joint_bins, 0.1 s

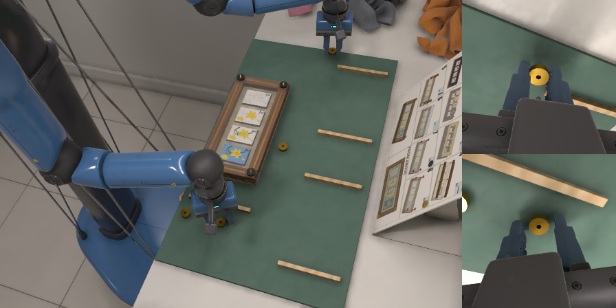R joints -10 -3 103 0 -100 -110, 411 -156 34, 0 0 -100, 87 50 0, 36. L joints 26 27 65 0 -91 75, 544 442 45, 1 0 -100, 98 19 1, 23. Torso joints 741. Base. Camera 724 -620 1074, -27 51 -82, 94 33 -11

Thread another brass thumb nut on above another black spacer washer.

128 128 126 128 130 128 97 124 120 150 128 114 155 1 128 128 128 128
